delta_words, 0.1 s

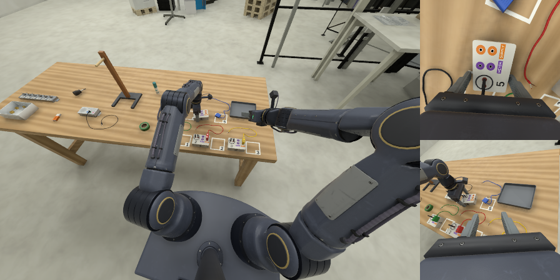R 193 511 492, -36 61 71, 93 21 29, 51. L -89 705 665, -3 100 0, 12 0 -99, 86. Camera 1524, 0 84 55, 100 0 0

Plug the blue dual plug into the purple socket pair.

R left 29 down 24 away 37 tipnear 3 cw 8 tipright 4 L right 1 up 1 tipaway 1 tipright 7
